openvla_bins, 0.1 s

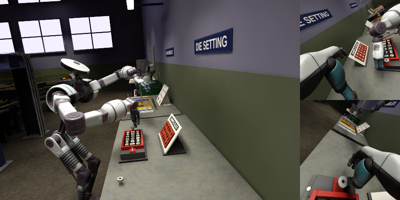R -120 207 1591, 9 96 28, 19 -29 94, 38, tips 15 33 152, 34 91 154, 9 91 154. L -76 -61 1735, 20 98 6, -62 7 78, 119, tips 21 37 138, 30 -152 138, 5 -152 139. Base. Camera 1497, -8 -97 -22

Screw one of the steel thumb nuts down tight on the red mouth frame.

127 129 124 128 128 128 108 128 126 128 128 128 128 128 128 128 128 128 128 128 128 128 255 128 128 128 128 128 128 128 128 128 128 128 128
